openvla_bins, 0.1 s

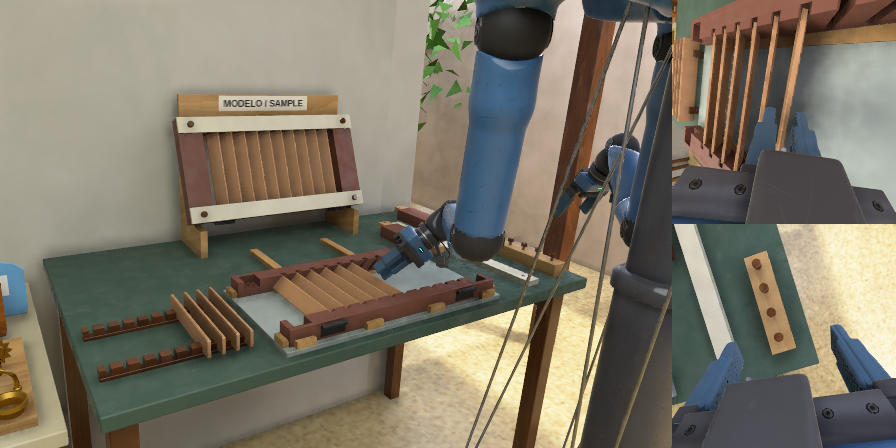R 655 -41 1522, -27 66 70, 90 -8 42, 94. L 115 115 1363, -78 61 13, 56 59 58, 19. Base. Camera 558, 5 -95 -30

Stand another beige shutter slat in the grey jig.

128 128 128 128 128 128 255 121 124 122 131 130 124 51 128 128 128
